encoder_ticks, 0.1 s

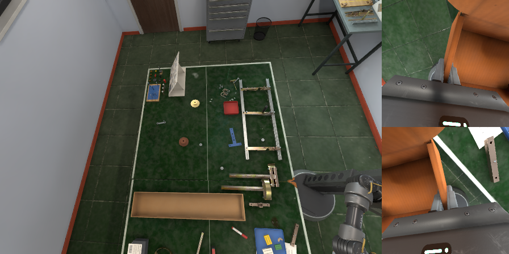R joints 101 7 -115 113 -68 -10 16, 474 -75 163, 21 -1 -98, -4 -100 0, 9. L joints 98 19 -111 116 -71 -13 4, 483 135 163, 20 0 -98, -4 -100 0, 9. Torso joints 758. Base. Camera 567 -1010 1584, -26 -27 -93, -52 85 -10
3197,2133,744,3334,1276,1930,2231,9,3167,2261,780,3373,1243,1903,2091,9,758,0,0,2048

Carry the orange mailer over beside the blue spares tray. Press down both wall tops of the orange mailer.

3197,2133,744,3335,1276,1929,2232,5,3167,2260,780,3374,1243,1902,2094,0,758,5,0,1972
